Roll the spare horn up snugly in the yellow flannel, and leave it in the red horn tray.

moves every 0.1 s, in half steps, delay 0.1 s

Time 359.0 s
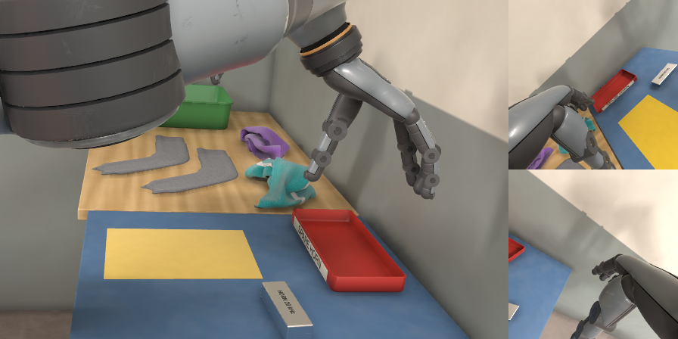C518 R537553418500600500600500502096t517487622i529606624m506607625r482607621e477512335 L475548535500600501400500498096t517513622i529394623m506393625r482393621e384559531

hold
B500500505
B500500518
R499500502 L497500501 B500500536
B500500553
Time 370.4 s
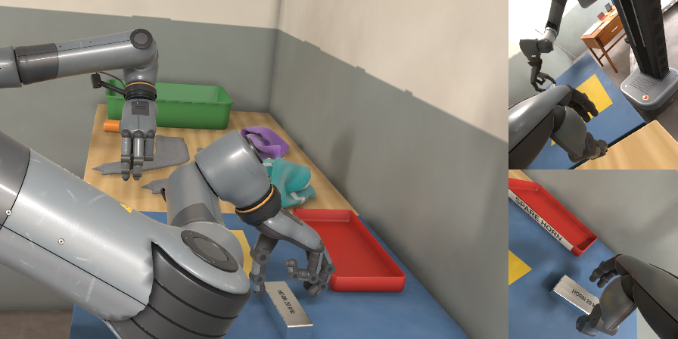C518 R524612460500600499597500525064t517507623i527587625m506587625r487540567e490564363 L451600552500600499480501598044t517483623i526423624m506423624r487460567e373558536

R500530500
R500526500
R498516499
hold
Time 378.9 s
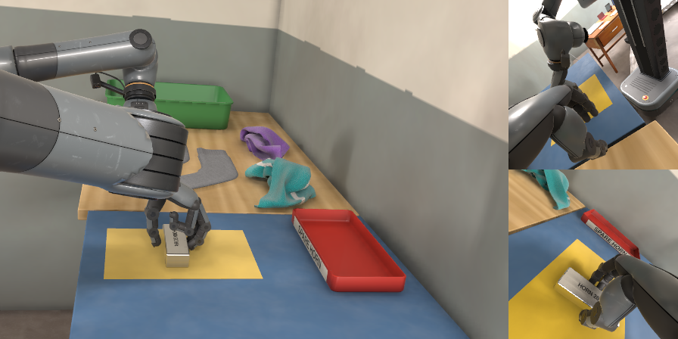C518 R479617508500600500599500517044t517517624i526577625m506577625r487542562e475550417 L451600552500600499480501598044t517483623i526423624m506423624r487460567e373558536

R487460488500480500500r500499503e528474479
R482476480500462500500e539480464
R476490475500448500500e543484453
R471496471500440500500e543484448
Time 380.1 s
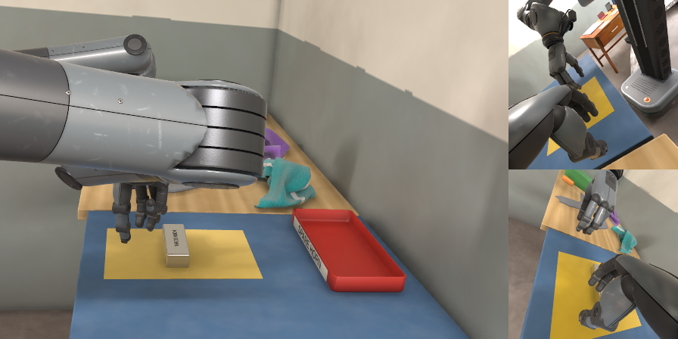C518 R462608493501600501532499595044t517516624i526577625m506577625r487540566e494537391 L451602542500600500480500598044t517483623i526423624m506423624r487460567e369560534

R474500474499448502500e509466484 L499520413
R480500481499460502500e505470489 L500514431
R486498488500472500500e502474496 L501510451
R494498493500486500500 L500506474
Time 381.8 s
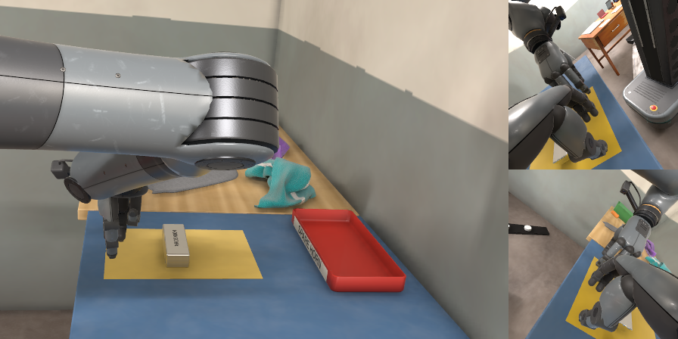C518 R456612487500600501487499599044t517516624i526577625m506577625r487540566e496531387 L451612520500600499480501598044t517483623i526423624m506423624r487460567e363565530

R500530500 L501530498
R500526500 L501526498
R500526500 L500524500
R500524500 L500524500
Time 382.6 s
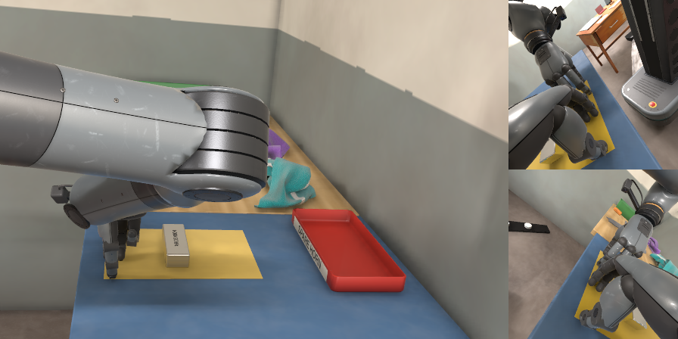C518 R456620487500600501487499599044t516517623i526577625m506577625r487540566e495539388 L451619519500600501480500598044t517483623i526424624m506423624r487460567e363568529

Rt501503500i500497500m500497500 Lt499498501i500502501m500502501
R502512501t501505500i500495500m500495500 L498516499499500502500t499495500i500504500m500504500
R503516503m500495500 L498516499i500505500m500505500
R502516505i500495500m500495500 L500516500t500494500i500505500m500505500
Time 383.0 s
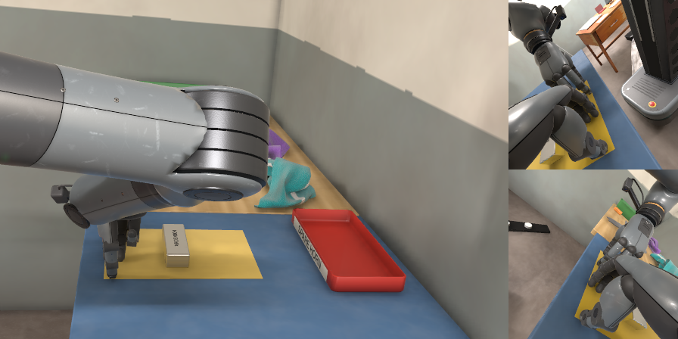C518 R456620487500600501487499599041t516517623i526574625m506574625r487540566e495539388 L451619519500600501480499598041t517483624i526425624m506426624r487460567e363567529

R502516505i500495500m500495500 L501514498m500504500
R503514508502500501500i499495500m500495500 L501514498t500494500i500505500m500505500
R503512508t501502500i499494500m500495500 L501512498496500498500t501493499i500505500m500505500
R504512506504500502500i499494500m500495500 L501510498t501492499i500505500m500504500
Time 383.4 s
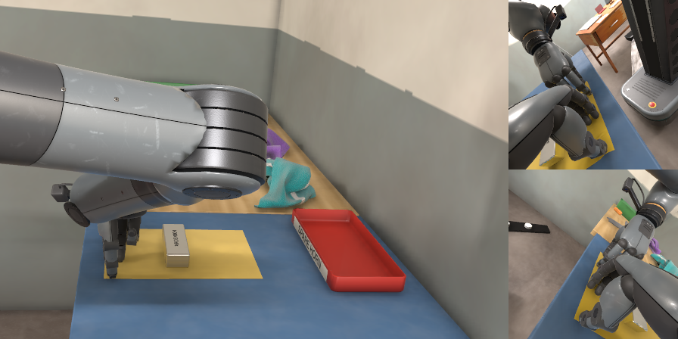C518 R455620488500600501487499599038t516515624i526570625m506568625r487540566e495539389 L451619518500600501480499598036t516483624i526429625m506431624r487460567e363568529

R504510506i499493500m500495500 L502510496496500500500t501492499i499506500m500505500
R504508506t501503500i499493500m500495500 L504508495i499506500m500505500
R503506508i499493500m500495500 L504506495t500494500i499506500m500505500
R503506508i499493499m500495500 L503506497i499507500m500505500
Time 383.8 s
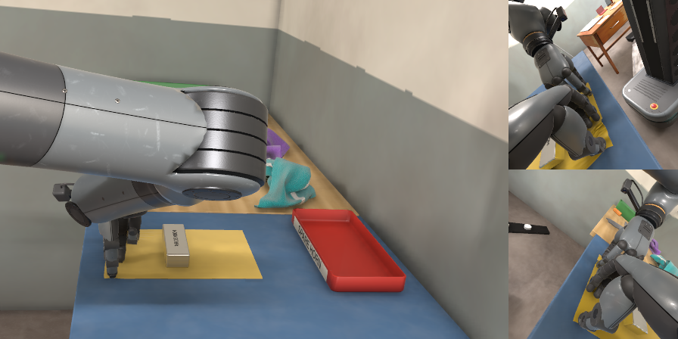C518 R455620490499600501487499599033t516513624i525563625m506562625r487540566e495539389 L452619517500600500480500598026t517478624i525434625m506437624r487460567e363568529

R504506506i499492499m500495500 L503504497t500495500i499507499m500505500
R504504506i499493500m500494500 L502504494t500494500i499508499m500505500
R504504506i500495500m500494500 L505504493t500493500i499506500m500505500
R504502506i499494500m500494500 L505502493t500493500i500505500m500505500
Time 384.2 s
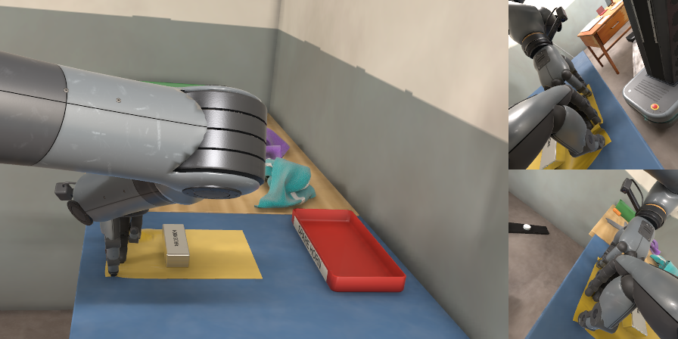C518 R456620491499600502487498599025t517514624i524554625m506555625r487540566e494539390 L452619516500600500480500598014t517473624i524443625m506443625r487460567e364568529

R504502506i499494499m500494500 L504502495t500493500i499506500m500505500
Rt500511499i500497499m500497498 L502502496t500493500i499506500m500505500
Rt501525496i499491497m500492495r500500498 Lt500493499i499506499m500505500
Rt503536490i499485493m500487491r500500497 Lt500492500m500504500
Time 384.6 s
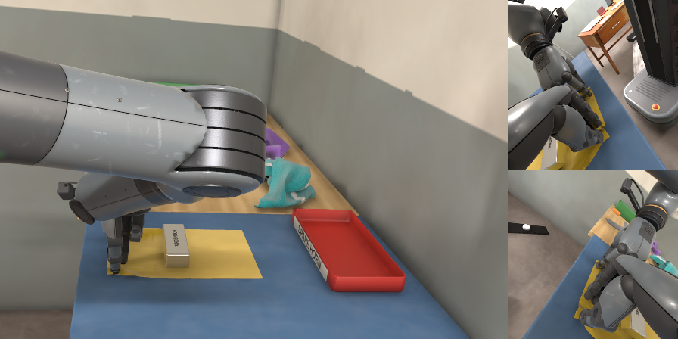C518 R456620492499600502487498599012t517520623i524548624m506548624r487540566e494539390 L453619516500600499480501598000t516466624i524449625m506450625r487460567e364569529

Rt504533488i499484492m500485492r500500497 Lt500492499
Rt503524490i499486492r500500497 Lt501491497i500505498m500504498
Rr500500497 Lt503477491i499512495m500511494r500500497
Rt504522490i499485492m500493496r500500497 Lt505466484i498518492m500516490
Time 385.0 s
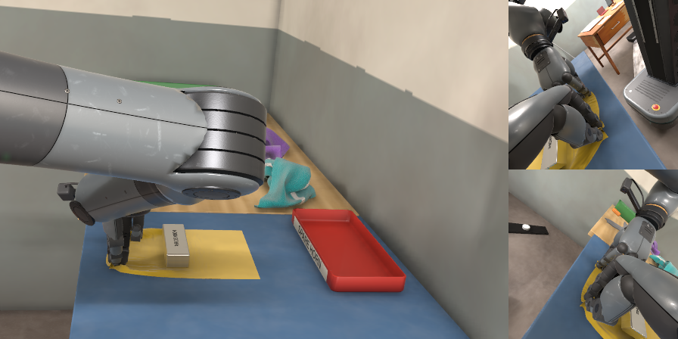C518 R457620492499600502487498599000t517538620i523546623m506539619r487540562e494539390 L453619516500600499480501598000t516464625i524450625m506451625r487460567e364569529

Rr500500497 Lt506462481i498520490m500517489r500500497
Rt504522490 Lr500500497
Rr500501498 Lr500500497
Rr500501498 Lr500500497
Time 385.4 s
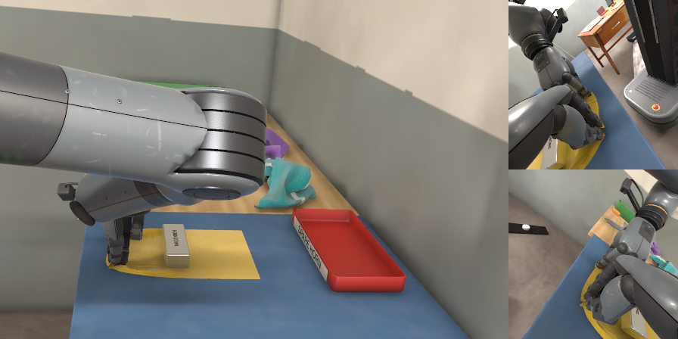C518 R456620492499600502487498599000t517539620i523546623m506539620r487540559e494539390 L453619516500600499480501598000t516463624i524450625m506453624r487460562e364569529

R502498501 L502498501r500500497
R507486503r500501499 L508488501
R517472505e504464502 L518474503r500499497
R524464504498500499500r500501499 L524464504
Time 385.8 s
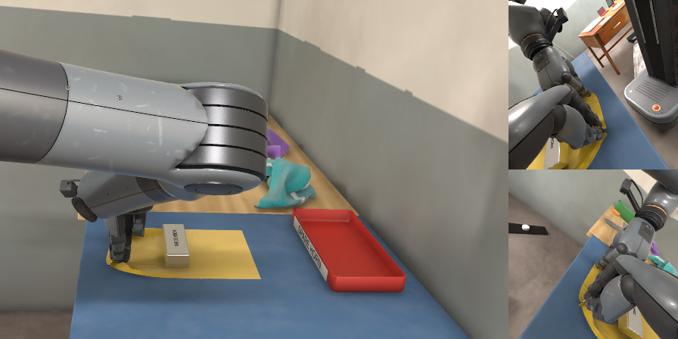C518 R458618492499600502487498599000t517539620i523546623m506539620r487542557e494538390 L454617516500600499480501598000t516463624i524450625m506453624r487460559e365568529

R526464504 L526462504
R522468505498500499500 L522468505r500499499
R516476502 L518476503
R508488501 L510488502r500499499
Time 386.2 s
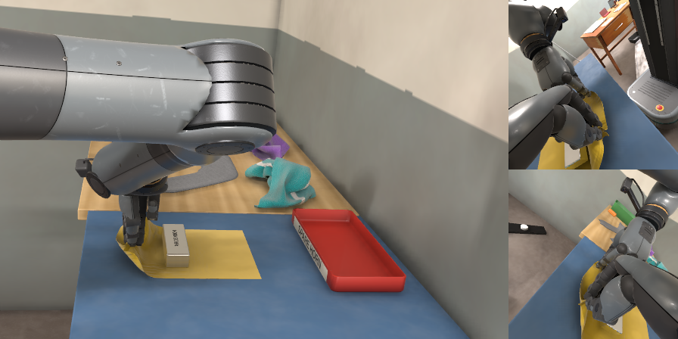C518 R463611493500600501487499599000t517539620i523546623m506539620r486543556e495529391 L459610517500600499480501598000t516463624i524450625m506453624r487458557e370567531

hold
Lr500499500
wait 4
L500502500
hold
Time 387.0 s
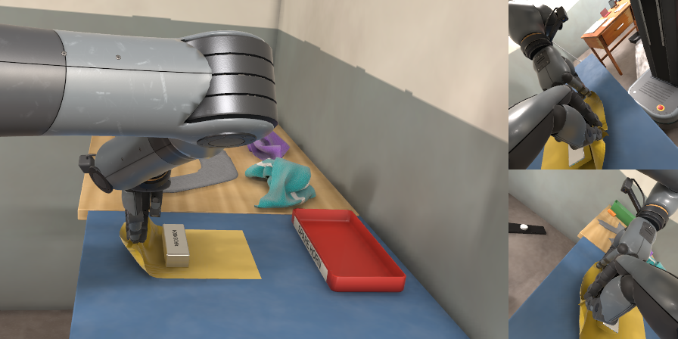C518 R464610493500600501487499599000t517539620i523546623m506539620r486543556e495527391 L460609517500600499480501598000t516463624i524450625m506453624r486457557e371567531

hold
R503498499 L502498501
R518494503 L518492503
R536488506 L534488505
R550488510 L549490507
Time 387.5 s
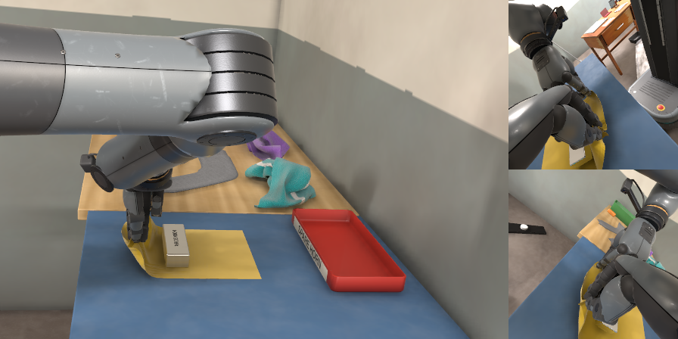C518 R465610493500600501487499599000t517539620i523546623m506539620r486543556e495526391 L461608517500600499480501598000t516463624i524450625m506453624r486457557e373567531

R555494509 L555496509
R555506509e494478508 L555506509
R551518508 L551516508
R540520508 L541522506
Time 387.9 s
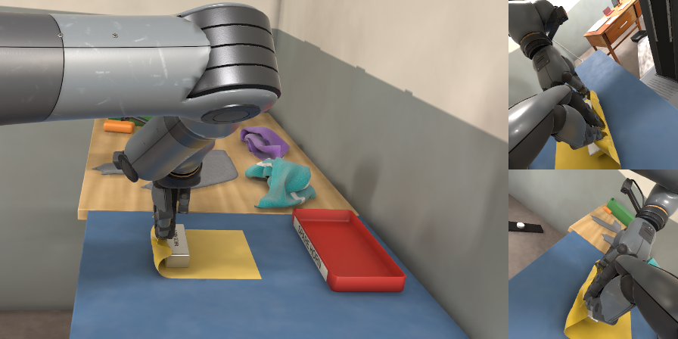C518 R476609495500600501487499599000t517539620i523546623m506539620r486543556e494521392 L473608519500600499480501598000t516463624i524450625m506453624r486457557e385568532

R529518508 L530520506
R516512502 L514512502
R504504500 L504502500
hold
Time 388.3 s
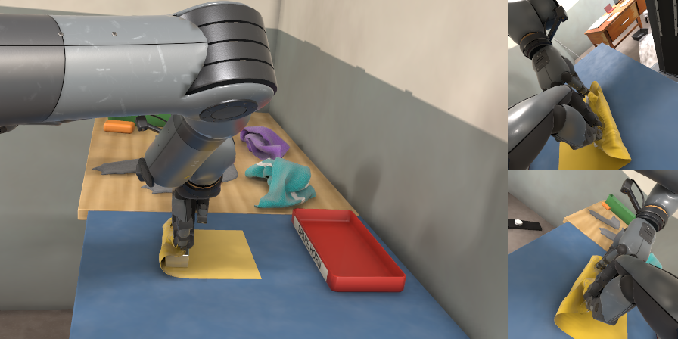C518 R483613496500600501487499599000t517539620i523546623m506539620r486543556e494522394 L480612520500600499480501598000t516463624i524450625m506453624r486457557e392570530

hold
R509500499t503521491i499484492m500494496 L507500503t505464482m500515490
R518500499t502512496i500495497m500504500r500499502 L516500509500502500500t503476490i499509496m500505495r500501502
R522498498t500493502i501514502m500521505r500499505 L520500510t501501498i501489501m500485500r500502506
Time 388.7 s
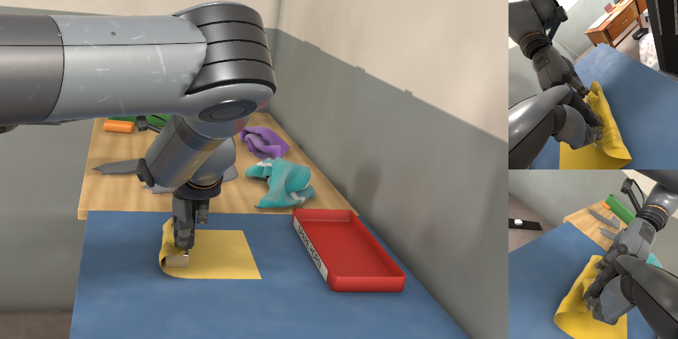C518 R484613496500600501487499599000t517539620i523546623m506539620r486543556e494522394 L480611520500600499480501598000t516463624i524450625m506453624r486457557e392570530

R521498496t500479504i502525502m500535505r500500507 L520498510t500519500i502478501m500475501r500501507
R521498496t499475504i503527501r500500507 L519498508t500524500i502475499m500472500r500501506
R520498498t500484502i502517500m500518501r500499505e498492504 L519498508m500482500r500501505
R519498501t500494500i501508499m500513500r500499503 L520500504500500500500t500507500m500486500
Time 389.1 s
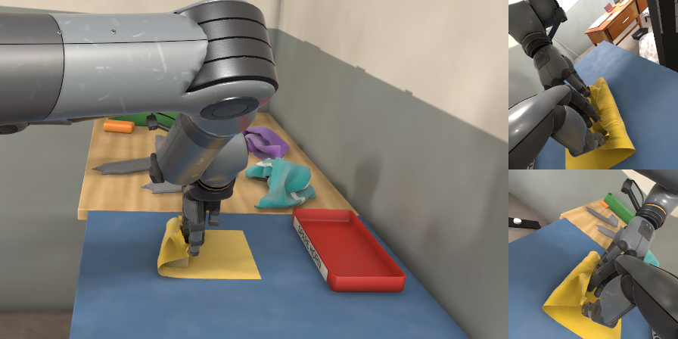C518 R489613495500600501487499599029t517522624i525569625m506567624r487542563e494521393 L484611523500600499480501598028t517476624i526431626m506434624r487459564e397569530

R518500503m500512500r500499502 L521500502i500498500m500488500
R518506503m500511500 L519506501m500489500
R518508503m500510500 L519510501m500490500
R516514502m500509500 L517516501
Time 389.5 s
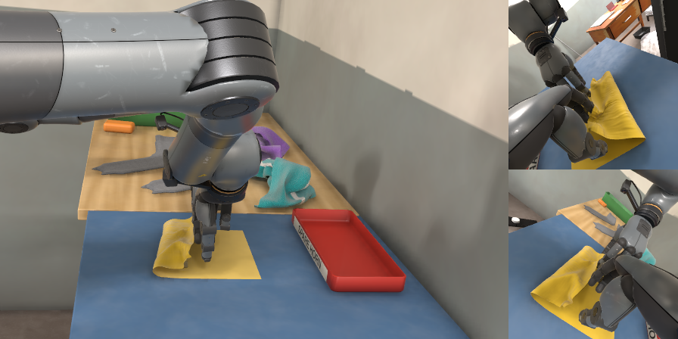C518 R493613494500600502487498599043t517517624i526577625m506575624r487540567e494521392 L488612525500600499479501598044t517484624i526423625m506424624r487460567e402568529

R516518502 L517518501
R518516503 L519518501m500495501
R524512505m500504500 L524512504m500496501
R530498506m500502500 L531500504m500498501
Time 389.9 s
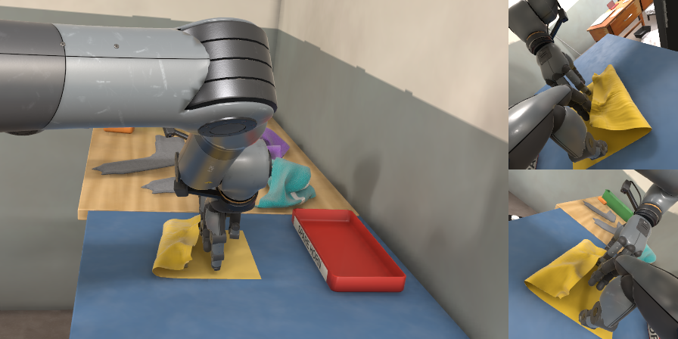C518 R498617494500600501487499599046t517516624i526577625m506581624r487540567e494525392 L492615527500600498479502598046t517484624i526423625m506419624r487460567e407568527

R536482506m500501500 L539484505m500501500
R545470507m500499500 L545472507
R547466506 L548466509m500502500
R543468505m500497500e498500504 L544468509m500503500
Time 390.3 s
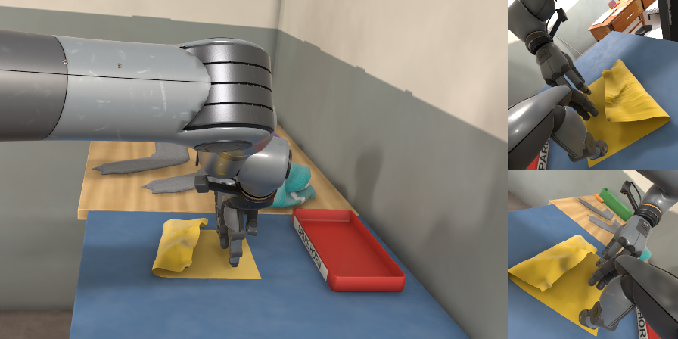C518 R506614495500600501487499599047t517516624i526577625m506582624r487540567e495529392 L500613528500600498480502598047t517484624i526423625m506419625r487460567e416565525

R535474504m500496500 L536472508m500504500
R520484504 L520484504
R506496500 L506494502
hold
